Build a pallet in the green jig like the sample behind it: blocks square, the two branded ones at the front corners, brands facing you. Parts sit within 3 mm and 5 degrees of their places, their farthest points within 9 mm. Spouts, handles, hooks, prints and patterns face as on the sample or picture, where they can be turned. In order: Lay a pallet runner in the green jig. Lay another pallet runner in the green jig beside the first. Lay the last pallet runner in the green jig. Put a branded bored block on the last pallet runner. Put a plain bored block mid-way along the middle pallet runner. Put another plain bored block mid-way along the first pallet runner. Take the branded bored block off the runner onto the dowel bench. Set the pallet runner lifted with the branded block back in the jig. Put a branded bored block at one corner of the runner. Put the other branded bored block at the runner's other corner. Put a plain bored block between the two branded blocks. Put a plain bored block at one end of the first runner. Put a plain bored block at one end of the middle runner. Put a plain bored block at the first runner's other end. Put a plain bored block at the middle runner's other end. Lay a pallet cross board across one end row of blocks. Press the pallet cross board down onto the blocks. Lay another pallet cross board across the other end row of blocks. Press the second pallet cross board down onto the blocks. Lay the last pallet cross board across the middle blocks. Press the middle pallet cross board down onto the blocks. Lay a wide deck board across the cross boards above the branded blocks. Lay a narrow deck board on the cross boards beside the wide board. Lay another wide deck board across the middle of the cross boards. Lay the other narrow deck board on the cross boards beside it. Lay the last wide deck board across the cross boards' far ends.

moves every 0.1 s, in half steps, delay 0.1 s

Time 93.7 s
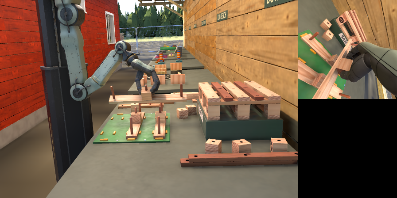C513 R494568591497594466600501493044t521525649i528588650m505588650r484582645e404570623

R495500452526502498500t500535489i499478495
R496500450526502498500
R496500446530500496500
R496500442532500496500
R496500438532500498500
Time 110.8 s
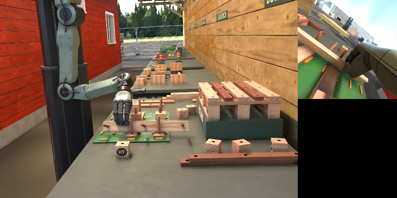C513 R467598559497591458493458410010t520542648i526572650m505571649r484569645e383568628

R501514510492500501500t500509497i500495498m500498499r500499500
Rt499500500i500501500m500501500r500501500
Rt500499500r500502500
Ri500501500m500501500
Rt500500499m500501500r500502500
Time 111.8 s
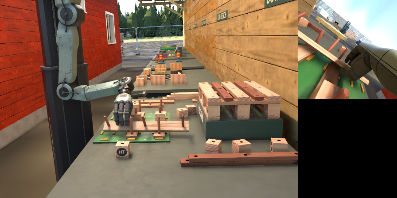C513 R468599560497589454493454411037t520528648i526584650m505583649r484583646e382568627

Rt500484500i501510500m500510501r500511500
Rt500484499i500510500m500511500r500511500
Rt500490500i500509500m500509500r500510500
Rt500499500i500505500
Rt500503501
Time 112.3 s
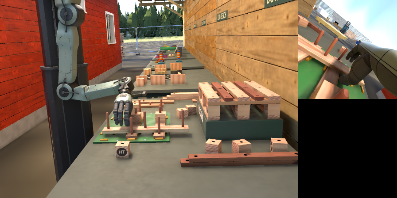C513 R468599560497589454493454411071t519509648i527599650m505599650r484599645e382568627

hold
Rt500502500
hold
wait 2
R500498498504500500500
R498496498512500499500
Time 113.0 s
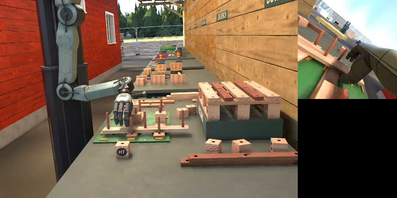C513 R468599560497589455493455411067t519513648i527599650m505599650r484600645e383568627

R498492496520502497500
R498490494528502498500
R500488494532500498500
R500486494534500498500
R499488492536500499500
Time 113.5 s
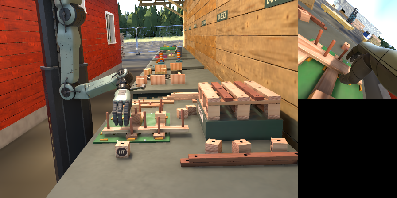C513 R467597560499598481492481402067t519513648i527599650m505599650r484600645e388569628

R499490492532500496500
R500492496522500498500
R500494498512500499500
R500498500504500500500
R500500500
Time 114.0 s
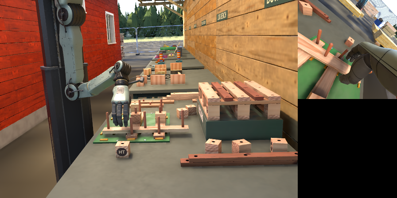C513 R467595559501600500492500400067t519513648i527599650m505599650r484600645e394570627

hold
hold
R500494500
R500482500e502482500
R500470500e500468500
R500470500e500466500
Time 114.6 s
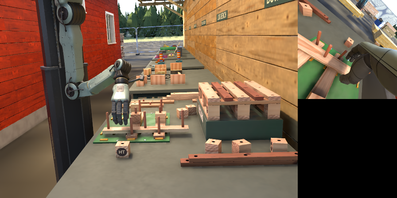C513 R468591559500600500492500400067t519513648i527599650m505599650r484600645e395566627

R500480500e500476500
hold
R500500500
hold
hold
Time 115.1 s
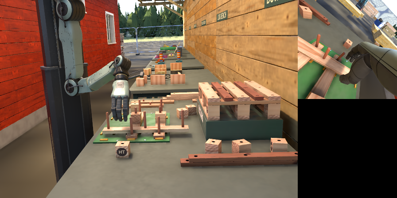C513 R468589559500600500492500400067t519513648i527599650m505599650r484600645e394563627

R504482500
R512464499
R532458494500496500500
R551460490502494500500
R569470487502494500500
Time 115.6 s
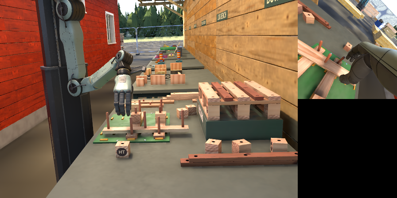C513 R474580558501600500494500400067t519513648i527599650m505599650r484600645e403563622

R577486487500494502500
R569520489500494500500
R555548492500494498500
R530560496
R512560499
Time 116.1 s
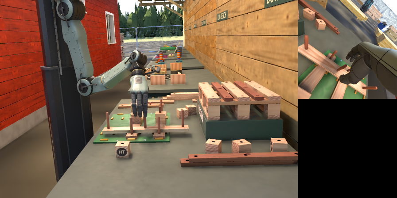C513 R491587556500600501499501400067t519513648i527599650m505599650r484600645e414562618

R502548500
R500532500
R500520500
R498510500
R498504500
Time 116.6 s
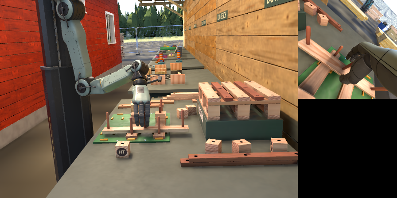C513 R491595556500600501499501400067t519513648i527599650m505599650r484600645e411563619

hold
hold
hold
R500510500
R500522500500500502500
R500528500
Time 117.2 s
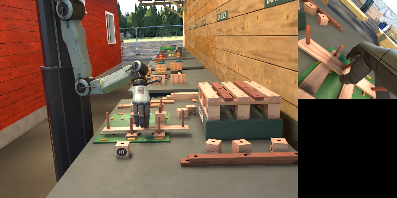C513 R491597556500600501499501400067t519513648i527599650m505599650r484600645e411563619

R500528498498500500500t500502500i500498500m500498500r500498500
R500524500t500506500i500495500m500495500r500495500
R500516500t500509500i500492500m500492500r500492500
R500510500t500511500i500490500m500490500r500490500
Rt500510500i500489500m500489500r500489500
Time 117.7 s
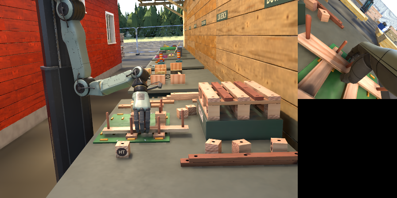C513 R491604555500600500499500400054t519520648i527593650m505593650r484593645e410563620

Rt500505500i500489500m500489500r500489500
Ri500497499m500500499r500496500
Rt502519496i500492497m501498498r500498499
Rt503534491i500486496m501496497r500498499
R500496500t503536490i499482496m500492498r500496499
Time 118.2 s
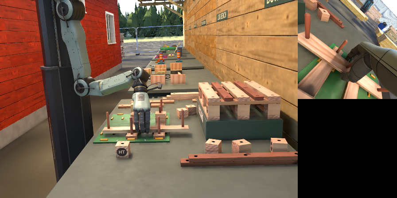C513 R491604555500600500499500400045t520523649i527588650m505587649r484585645e410563620

R500478500t502535490i499479495m500490498
R500454500i500478495m500489498
R500432500
R500416500
R492406497502498500500
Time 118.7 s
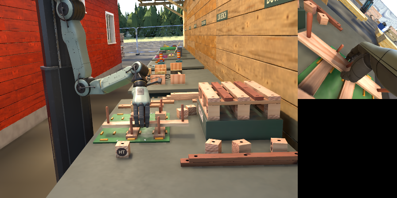C513 R491592555500600499499499400044t520524648i527587650m505586650r484585645e413562619

R478408492502492500500
R447438484500482502500
R415472478500474502500
R404496475500472500500
R405504475500472500500
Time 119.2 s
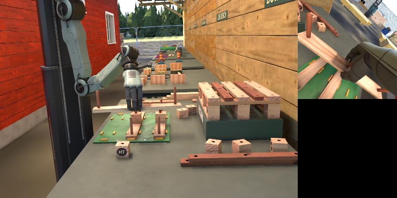C513 R477576552500600500515500401044t520524649i528587650m505586650r484585645e404563621

R415506478500474500500
R425506479498476500500
R429506479498478502500
R429504481500480502500
R431504483500480502500
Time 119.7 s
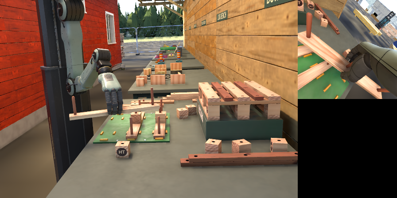C513 R455578546500600500538500408044t520524649i528587650m505586650r484585645e394563632

R433504483498480502500
R435506481498480500500
R435506481500480500500t501535490r501495499
R433506481500480502500
R431504481500480502500
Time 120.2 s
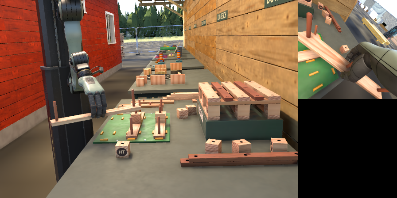C513 R436579540501600500556499417044t520524649i528587650m505586650r484585645e397563636

R429504481500478502500
R429512481500478502500
R425530479500476502500
R433548481502480502500
R461560489502488502500
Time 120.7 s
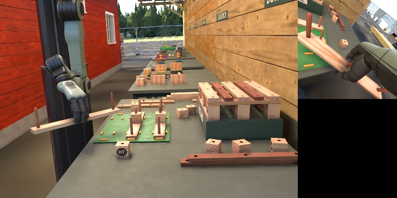C513 R416585535501600499573499431044t520524649i528587650m505586650r484585645e400563629

R488560497
R500548502
R500532502
R500518500
R500508500
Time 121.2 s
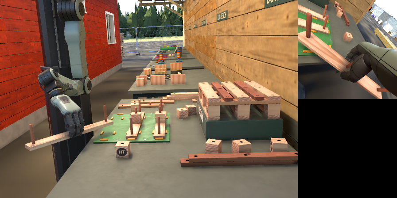C513 R413598534500600500575500434044t520524649i528587650m505586650r484585645e401563632

R500502500
R500500500
hold
Rt500535490
hold
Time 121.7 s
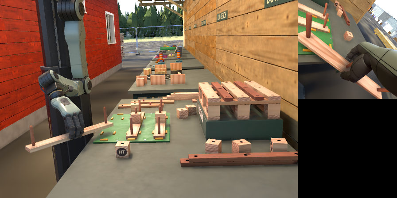C513 R413599534500600500575500434044t520524649i528587650m505586650r484585645e401563632

hold
B500500501
B498500506
B495500515
B492500525
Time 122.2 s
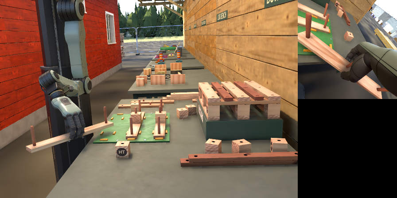C513 R414599535500600500576500435044t519524649i528587650m505586650r484585646e400563633

R502498502 B489500533
B487500540
R500498502500498500500 B485499547
B483499553
R500498500 B481499557
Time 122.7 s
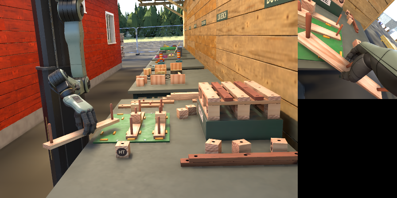C513 R426599547500600500586500450044t519524649i528587650m505586650r484585646e396563641

B479499560
B479499563
B479499564
B479499564
B479499562
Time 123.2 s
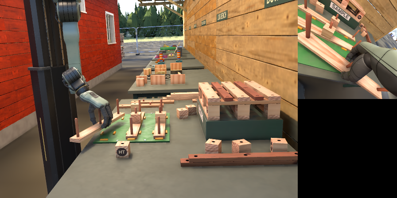C513 R440599568500600500596500472044t519524649i528587650m505586650r484585646e388563652

R500500500 B480499560
B482499556
B484499550
B485499543
B487499536
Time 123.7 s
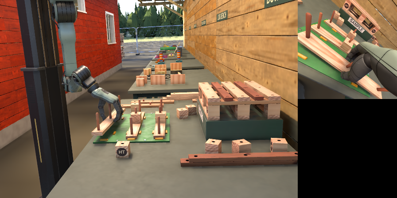C513 R447599588500600500600500492044t519524649i528587650m505586650r484585646e379563659

B490499529
B493500521
B496500512
R500500497
hold
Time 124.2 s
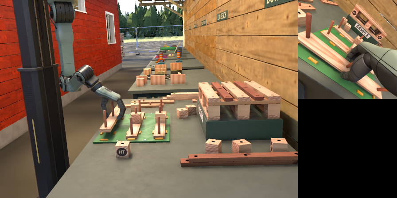C513 R448599594500600500600500499044t519524649i528587650m505586650r484585646e376563661

hold
hold
R497510500
R494520497499502499500
R496516499
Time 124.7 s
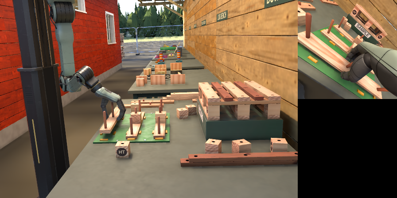C513 R448601594500600499600500499044t519524649i528587650m505586650r484585646e375563662

R499510499500502500500
hold
hold
hold
R499504501
R499510501500498500500
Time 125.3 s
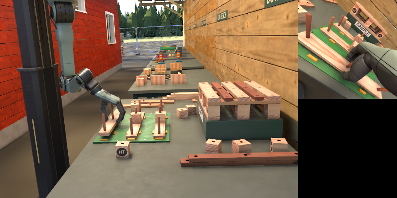C513 R448603594500600499600500498044t519524649i528587650m505586650r484585646e375563662

R499512501
R500512500
R500512500
R500512500
R500512500
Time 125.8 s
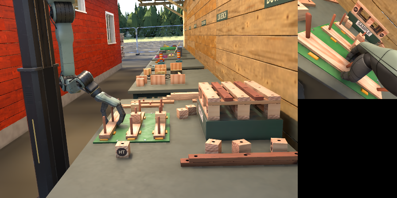C513 R448606594500600500600500499044t519524649i528587650m505586650r484585646e375563663

R500508500
R500504500
R500504500
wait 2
Rt500518496i499490498m501495498r500497499
R500502500t499500500i500499500m500499500r500499500
R500500500t500499500i500501500m500501500r500501500
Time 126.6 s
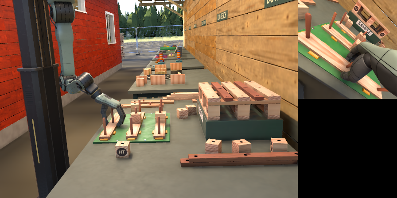C513 R448608594500600500600500499046t519522649i527587650m505586650r484585645e375563663

hold
R500496500t500501500i500501500m500501500r500502500
R500488503t500500499i500502500m500501500r500502500
R503472506t500496500i500505500m500505500r500505500
R510456513500498500500t500493500i500508500m500508500r500509500
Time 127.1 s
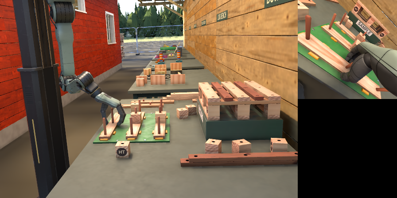C513 R448605594500600499600500499051t519520648i527591650m505589650r484589646e375563663

R523446528500496500500t500492500i500510500m500510500r500511500
R536442544500496500500i500506500
R550442555501494499500t500498500i500502500
R558444560503494500500
R570450555503494500500
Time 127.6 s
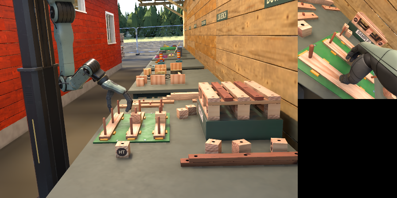C513 R459589607500600499600500503068t519513648i527599650m505599650r484600646e375563660

R580454547501494499500
R587458543501494499500
R591464539501494499500
R592466535501496499500
R594468530501496499500
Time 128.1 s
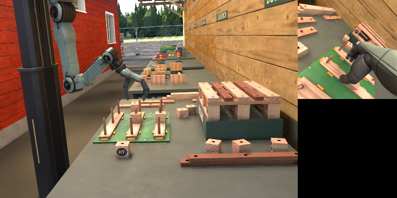C513 R483578619500600500600501508068t519513649i527599650m505599650r484600646e389563649

R595468529501496499500
R594470527501496499500
R584474526
R569478521500498497500
R548482514
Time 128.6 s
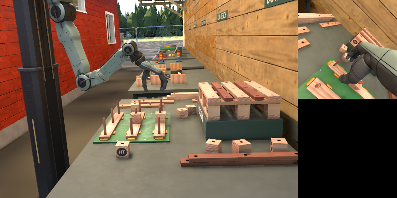C513 R507570626499600500599501511068t519513649i527599650m505599650r484600646e409558643

R531488508501498499500
R516496504
R504500501
hold
hold
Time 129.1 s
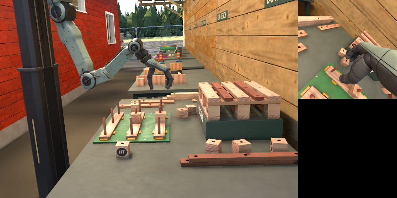C513 R511569627500600501599500512068t519513649i527599650m505599650r484600646e413557643

B500500499
B500500495
B500500489
B500500482
B500500476
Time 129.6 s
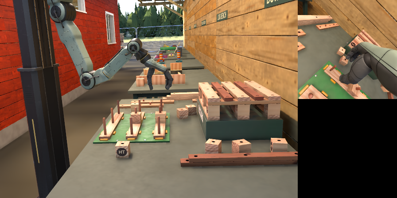C513 R510569623500600500600500509068t519513649i527599650m505599650r484600646e412557641

R499500499 B500500470
R500500497 B500500466
B500500461
B500500456
R498500499 B500500451
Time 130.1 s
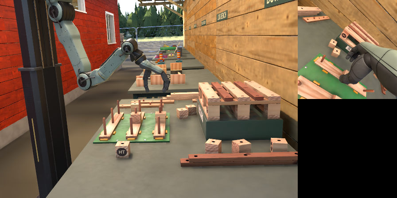C513 R503569602500600501600500495068t519513649i527599650m505599650r484600646e409557634

B500500448
B500500444
B500500441
B500500438
B500500436
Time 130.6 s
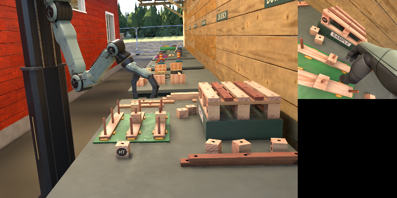C513 R487569572500600501596500473068t519513649i527599650m505599650r484600646e402557623

B500500435
B500500433
B500500432
B500500432
B500500433
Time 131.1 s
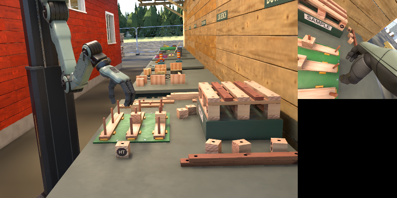C513 R460569542500600501586500449068t519513649i527599650m505599650r484600646e392557614

B500500434
B500500435
B500500437
B500500440
B500500443
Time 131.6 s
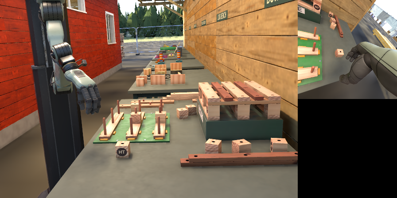C513 R428569521501600501571500429068t519513649i527599650m505599650r484600646e380557607

B500500446
B500500449
B500500454
B500500458
B500500463
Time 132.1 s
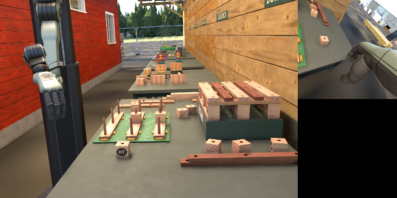C513 R400569510501600500556500417068t519513649i527599650m505599650r484600646e369557605

B500500469
B500500474
R503498501 B500500480
B500500485
R503500501 B500500491
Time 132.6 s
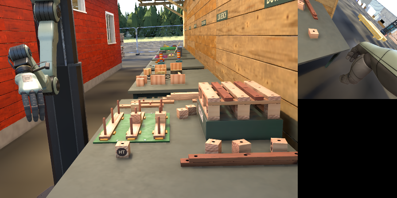C513 R386568507501600500548500412068t519513649i527599650m505599650r484600646e364557604

B501500497
B505500504
B512500512
B519500519
B527501526
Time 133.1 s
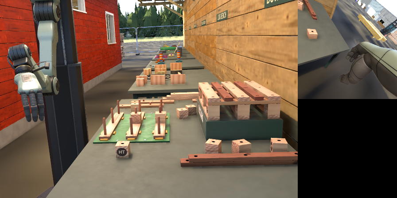C513 R391568504501600500550500413068t519513649i527599650m505599650r484600646e366557599

B534501532
R503502497 B541501537
B546502542
B550502547
B554503549
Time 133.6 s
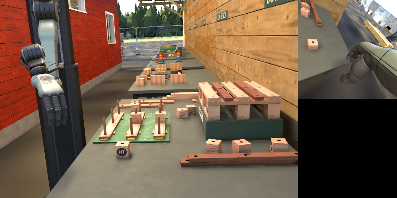C513 R419568487501600500563500422068t519513649i527599650m505599650r484600646e380557578

R502500501 B558503553
B560503555
B561503555
B561503556
B561503556
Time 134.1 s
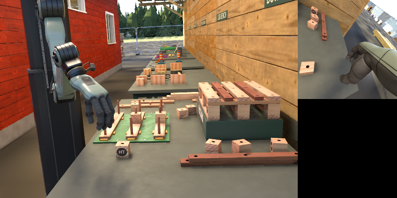C513 R463569471500600501578500437068t519513649i527599650m505599650r484600646e405557552

B559503554
B556503551
B552503548
B547503543
B542502537
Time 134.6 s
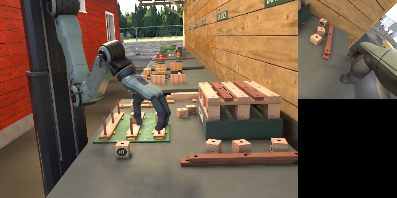C513 R505569465500600501589500454068t519513649i527599650m505599650r484600646e433557533

R498498502 B536502531
B529501526
B522501519
R498498501 B514501512
R496498499 B506501507
